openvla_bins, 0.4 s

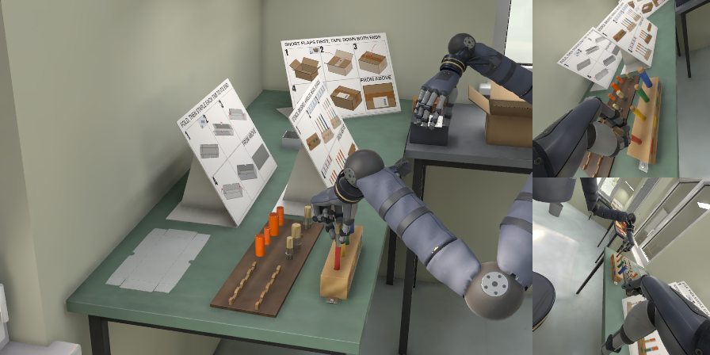R 443 -140 1891, -13 97 22, -58 11 -81, 96, tips 15 -12 123, 21 106 124, 4 106 125, -13 107 122, -28 104 102. L 149 116 1514, 1 90 44, 43 39 -82, 4, tips 15 -34 125, 24 -53 126, 6 -55 125, -10 -42 60, -21 -41 54. Base. Camera 1618, 0 -92 -38

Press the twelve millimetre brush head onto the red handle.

128 128 128 128 128 128 255 128 128 128 128 128 128 128 128 128 128 128 128 128 128 128 128 128 128 128 128 128 33 128 134 129 128 123 128 128 123 128 128 128 128 128 128 128 128 128 128
